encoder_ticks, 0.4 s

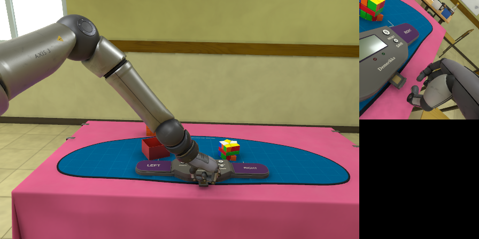R joints 114 16 -42 94 -34 5 103, 418 -544 33, 21 0 -98, 1 -100 0, 5, tips 15 27 91, 15 52 92, 5 37 62, -9 34 55. Torso joints 721. Camera -243 -484 444, 95 2 -32, 3 -100 2
3347,2236,1575,3112,1666,2110,3218,5,15,27,91,15,52,92,5,37,62,-9,34,55,721

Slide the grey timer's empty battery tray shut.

3275,2245,1600,3050,1693,2108,3225,2,15,29,90,15,48,92,5,37,62,-9,34,55,721
